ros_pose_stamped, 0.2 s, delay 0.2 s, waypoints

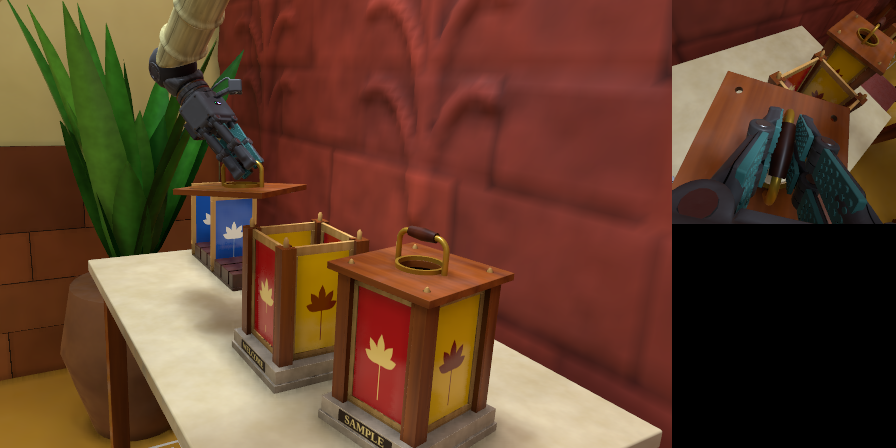R 624 77 1075, 39 -59 -71, -79 -61 7, 15. Base. Camera 223 -915 1233, 50 83 -24, 86 -51 5
pose: {position: {x: 0.6243, y: 0.0765, z: 1.0749}, orientation: {x: 0.835, y: -0.397, z: 0.326, w: 0.197}}
gripper: {position: 0.0153}
base: {forward: 0.0000, left: 0.0000, turn_left: 0.000}

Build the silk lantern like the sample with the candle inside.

pose: {position: {x: 0.6437, y: -0.0084, z: 1.0868}, orientation: {x: 0.769, y: -0.525, z: 0.287, w: 0.224}}
gripper: {position: 0.0001}
